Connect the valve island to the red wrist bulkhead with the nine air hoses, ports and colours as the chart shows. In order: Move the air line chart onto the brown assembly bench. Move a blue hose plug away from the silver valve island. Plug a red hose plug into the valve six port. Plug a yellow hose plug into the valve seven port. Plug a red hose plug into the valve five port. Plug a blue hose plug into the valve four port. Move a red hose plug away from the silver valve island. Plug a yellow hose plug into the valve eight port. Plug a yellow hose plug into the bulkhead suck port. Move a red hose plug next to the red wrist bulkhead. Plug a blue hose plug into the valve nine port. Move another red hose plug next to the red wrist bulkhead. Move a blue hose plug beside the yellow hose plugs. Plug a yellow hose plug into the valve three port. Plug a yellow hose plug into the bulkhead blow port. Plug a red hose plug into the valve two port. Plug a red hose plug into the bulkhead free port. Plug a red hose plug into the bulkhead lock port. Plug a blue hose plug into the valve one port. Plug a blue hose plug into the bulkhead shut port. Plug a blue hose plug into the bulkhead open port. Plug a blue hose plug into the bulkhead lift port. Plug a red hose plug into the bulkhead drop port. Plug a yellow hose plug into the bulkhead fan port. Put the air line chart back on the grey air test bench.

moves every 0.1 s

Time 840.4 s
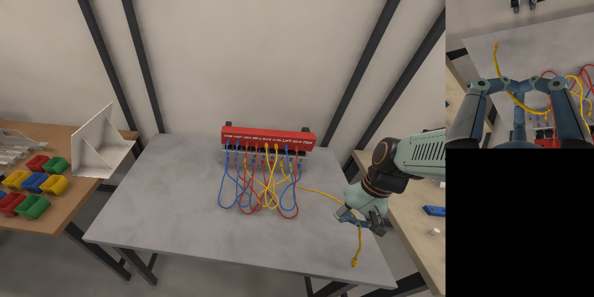C542 R588629313500600499434501575000t500494631i505503631m494502631e557516250

hold
hold
hold
hold
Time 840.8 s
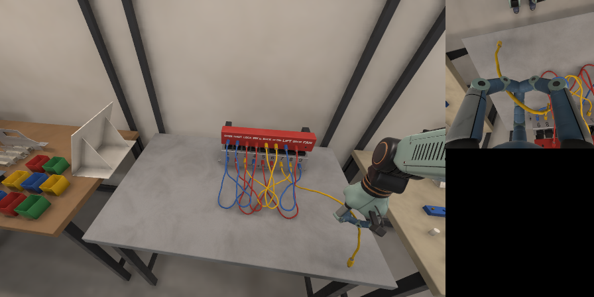C542 R588629313500600499434501575000t500494631i505503631m494502631e557516250

hold
hold
hold
hold
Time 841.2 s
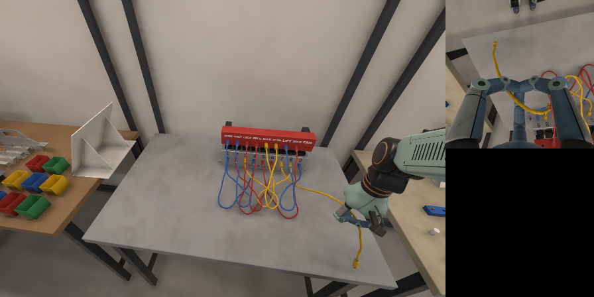C542 R588629313500600499434501575000t500494631i505503631m494502631e557516250

hold
hold
hold
hold
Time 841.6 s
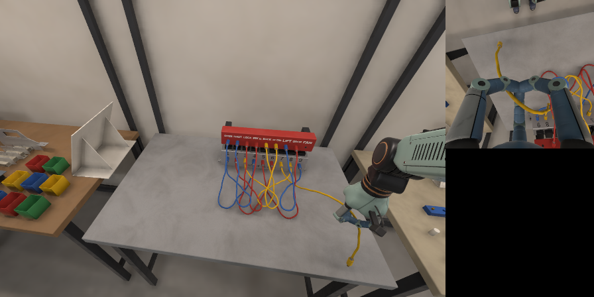C542 R588629313500600499434501575000t500494631i505503631m494502631e557516250

hold
hold
hold
hold
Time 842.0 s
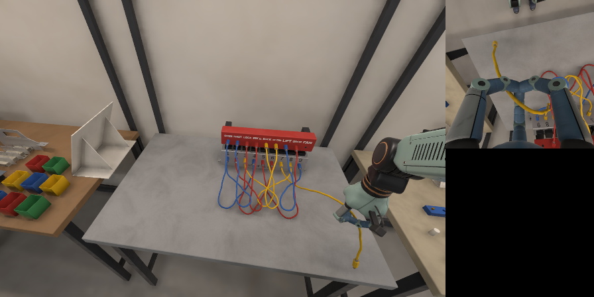C542 R588629313500600499434501575000t500494631i505503631m494502631e557516250

hold
hold
hold
hold
